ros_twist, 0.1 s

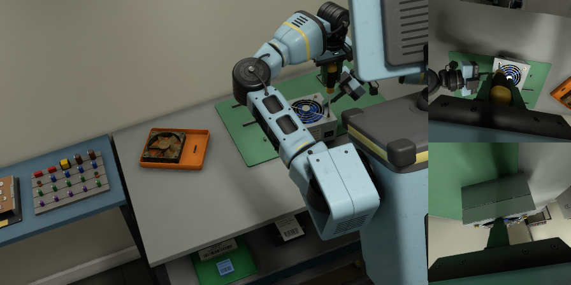R 554 22 113, 2 80 -59, -100 2 0, 0. L 493 42 268, 0 -1 -100, 4 100 -1, 31. Base. Camera -572 575 1235, 69 -10 -71, -26 -96 -13

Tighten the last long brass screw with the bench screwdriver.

right_twist: {linear: {x: 0.000, y: 0.000, z: 0.000}, angular: {x: 0.00, y: 0.00, z: 0.00}}
right_gripper: {position: 0.000}
left_twist: {linear: {x: 0.000, y: 0.000, z: 0.000}, angular: {x: 0.01, y: 0.03, z: -1.15}}
left_gripper: {position: 0.000}
cmd_vel: {linear: {x: 0.000, y: 0.000}, angular: {z: 0.00}}
